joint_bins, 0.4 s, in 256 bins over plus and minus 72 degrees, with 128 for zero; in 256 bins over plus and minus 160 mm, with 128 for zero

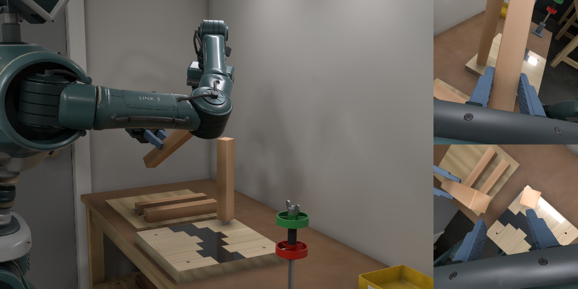R joints 82 9 -55 82 -103 100 13, 506 36 339, 12 35 -93, 81 -58 -11, 58. L joints 17 56 -15 108 -66 61 -52, 448 198 225, 25 -88 -40, -94 -32 11, 34. Torso joints 439. Base. Camera -153 -1319 549, 44 88 -20, 89 -45 0

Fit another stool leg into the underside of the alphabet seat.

120 137 136 145 134 119 109 134 134 120 125 123 133 138 116 1 128 128 128 128
